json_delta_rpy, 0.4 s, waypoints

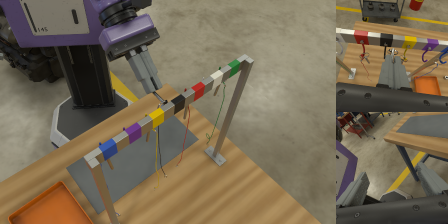R 360 -155 176, -4 92 -39, 95 -9 -29, 94. L 652 284 405, 70 38 -60, 48 -88 0, 4. Camera 1019 254 817, -59 10 -80, 11 99 4

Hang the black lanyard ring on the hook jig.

{"right": {"position": {"x": 0.2, "y": 0.2, "z": 0.0}}, "left": {"position": {"x": -15.7, "y": 1.7, "z": -5.3}, "rotation": {"roll": 0.0, "pitch": -0.1, "yaw": 0.0}, "grip": 0.00}}
